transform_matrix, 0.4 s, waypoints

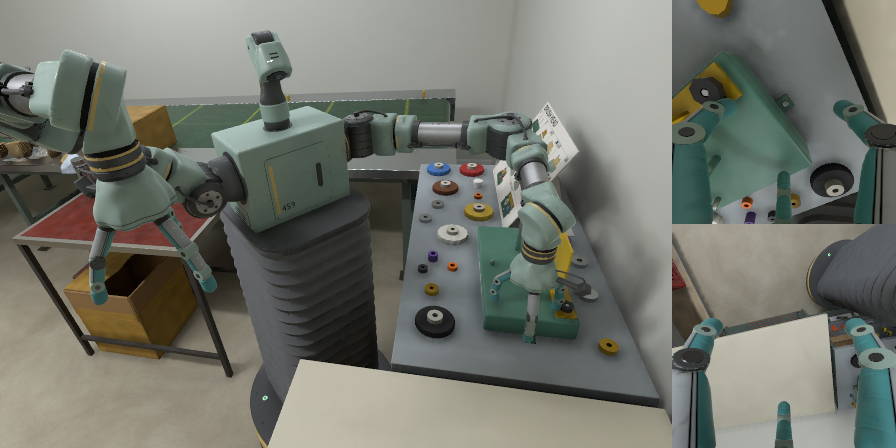R 380 -358 404, 0 0 -100, 0 100 0, 142, tips 0 -82 147, 71 41 147, -71 41 147. L 559 259 72, 0 0 -100, 63 -78 0, 121, tips 0 69 147, 60 -31 147, -59 -34 147. Base. Camera 895 -372 736, -73 42 -54, 55 83 -10
right matrix: -1.000 0.002 0.001 0.380 0.002 1.000 0.003 -0.358 -0.001 0.003 -1.000 0.404; gripper: 0.142; thumb: 0.000 -0.082 0.147; index: 0.071 0.041 0.147; middle: -0.071 0.041 0.147
left matrix: 0.780 0.625 0.004 0.559 0.626 -0.780 0.000 0.259 0.003 0.002 -1.000 0.072; gripper: 0.121; thumb: 0.000 0.069 0.147; index: 0.060 -0.031 0.147; middle: -0.059 -0.034 0.147
base: 0.000 0.000 0.000

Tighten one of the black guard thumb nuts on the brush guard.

right matrix: -1.000 0.002 0.001 0.380 0.002 1.000 0.001 -0.359 -0.001 0.001 -1.000 0.404
left matrix: 0.781 0.625 0.001 0.572 0.625 -0.781 -0.003 0.287 -0.001 0.003 -1.000 0.072; gripper: 0.110; thumb: 0.000 0.061 0.147; index: 0.051 -0.029 0.147; middle: -0.053 -0.030 0.147
